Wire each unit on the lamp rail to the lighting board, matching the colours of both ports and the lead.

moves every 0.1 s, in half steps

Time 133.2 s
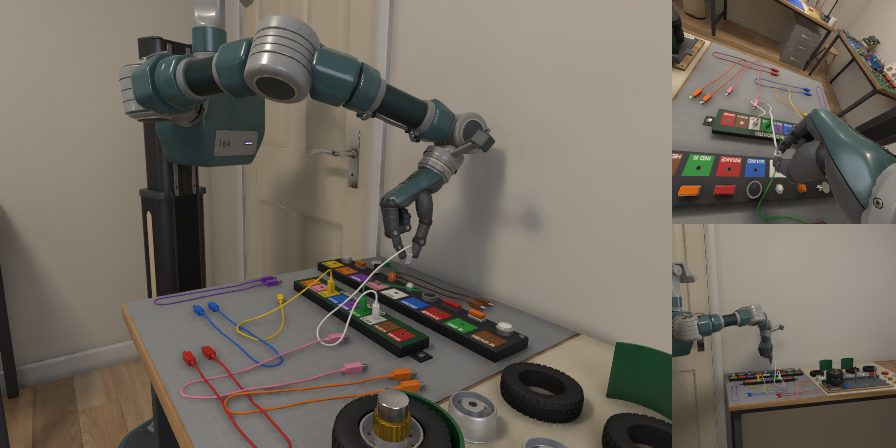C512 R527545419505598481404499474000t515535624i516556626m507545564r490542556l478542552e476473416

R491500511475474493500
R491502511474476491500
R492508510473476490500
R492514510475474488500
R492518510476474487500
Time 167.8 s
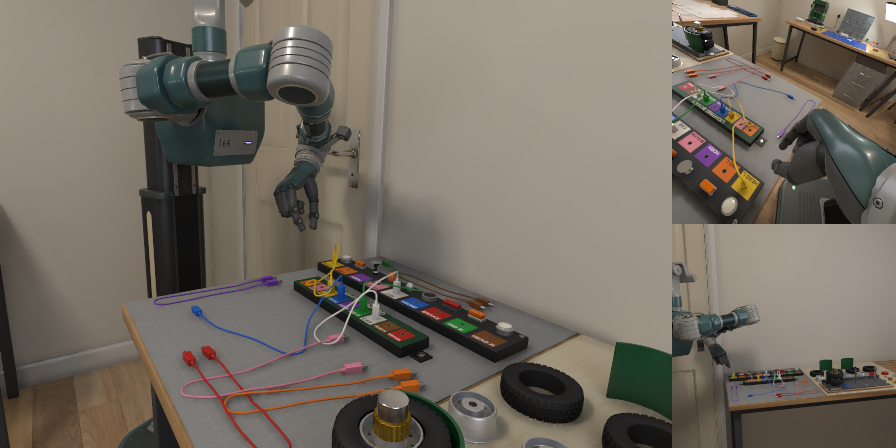C512 R483545463524592470432494427007t515531625i515563625m507543574r490540566l479539559e482474426

R489498491516532513500e480454475
R488498489518532512500e475462468
R488498486518532512500e472486461
R486500488518530512500
R486500488519530509500
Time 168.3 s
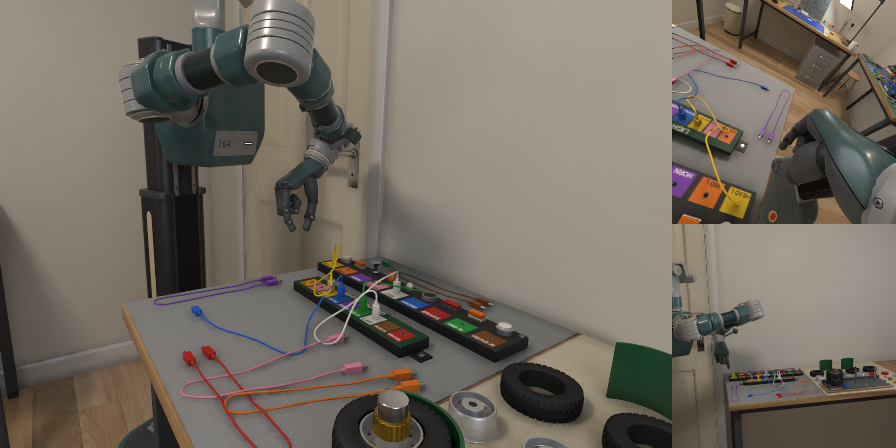C512 R479545460506598482414496449007t515531625i515563625m507543574r490540566l479539559e476467416

R485498486520530508500
R485498486520532508500
R485500486520532508500
R486500488521530505500
R486500488521530502500
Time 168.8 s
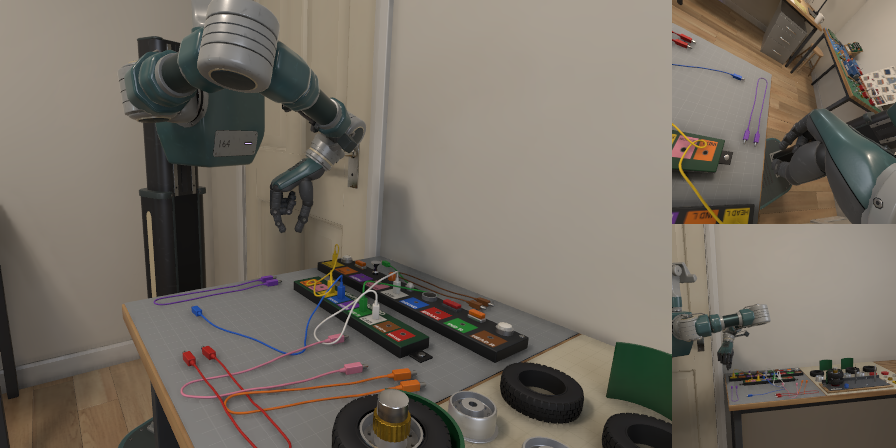C512 R475545457498600501403498476007t515531625i515563625m507543574r490540566l479539559e464471402

R485500486521530502500
R482500485521530502500
R482500485523530501500
R484500487522530499500
R484500487522532499500
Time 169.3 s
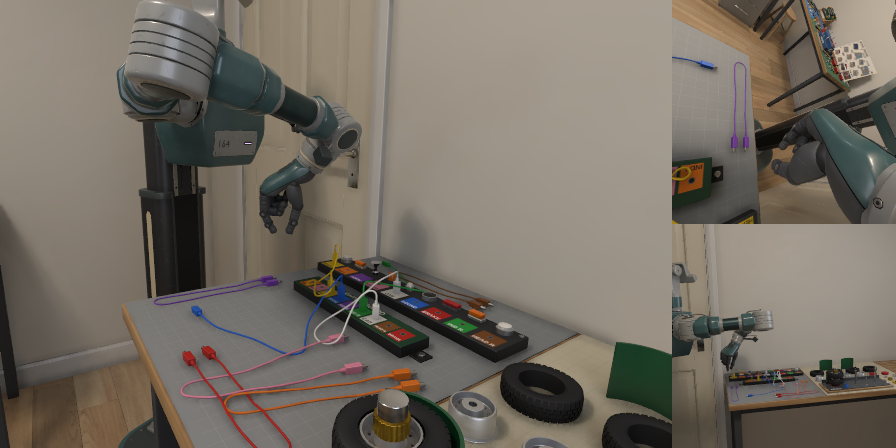C512 R470545453500598522400499504007t515531625i515563625m507543574r490540566l479539559e447476389

R482500488522532497500e419526461
R481502487521530495500e414528465
R481502487523530494500e410524470
R481502487523530494500e410518476
R479500488521530492500
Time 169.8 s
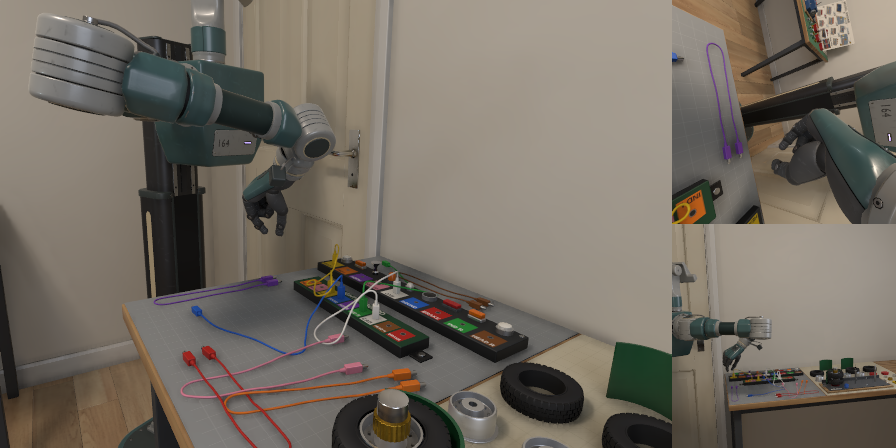C512 R466545450514591540406500533007t515531625i515563625m507543574r490540566l479539559e424482380

R480502489520530491500
R480502489519530489500
R480502489519530489500
R479506491519530489500
R479514491518530487500
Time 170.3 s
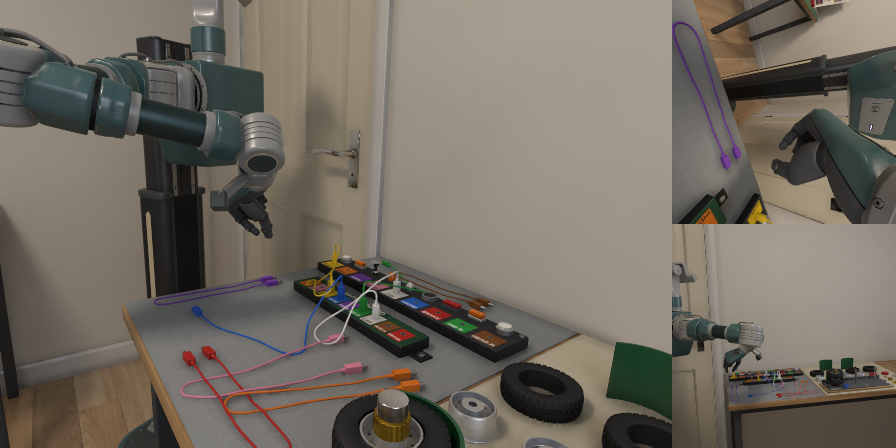C512 R461546447535580549419501558007t515531625i515563625m507543574r490540566l479539559e399486379

R480528492517530486500
R481546494517530486500
R484556494516530484500
R488560496515530482500
R490552500512528486500
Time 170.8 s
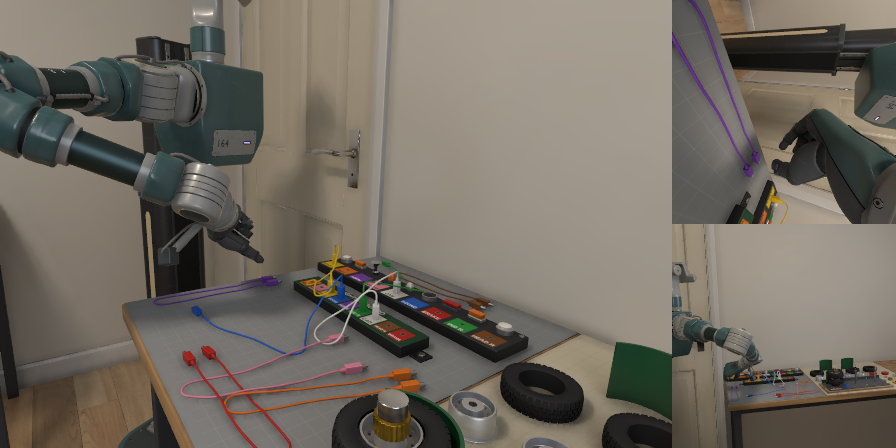C512 R458559445560565547438500579007t515531625i515563625m507543574r490540566l479539559e379489383

R494536502509522489500
R495518503504514492500
R497506502
R500500503
hold
